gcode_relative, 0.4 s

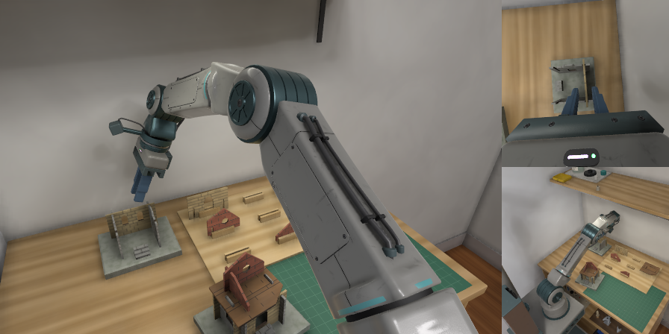R 733 149 127, 0 42 -91, 100 2 0, 25. Base. Camera 23 202 592, 77 -38 -51, -43 -90 1

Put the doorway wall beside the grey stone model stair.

G91 G1 X1.0 Y-77.4 Z15.8 A-0.5 B-0.2 C0.0 S24.8
